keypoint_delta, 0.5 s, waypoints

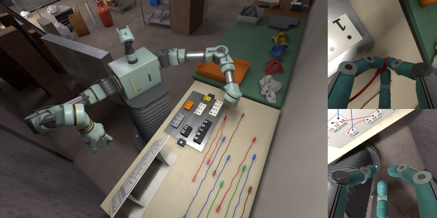R -353 626 285, 0 100 0, -100 0 8, 23, tips 0 -20 147, 17 9 146, -17 9 146. L 394 856 656, 30 85 44, 48 -53 70, 9, tips 0 15 147, 11 0 143, -11 0 143. Base. Camera 947, -8 80 59, 99 10 0

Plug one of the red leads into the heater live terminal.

R500500501504499499495499500t500500500i500500500m500500500 L438458556417553379422519387t500500500i483502491m516502491 B500500500
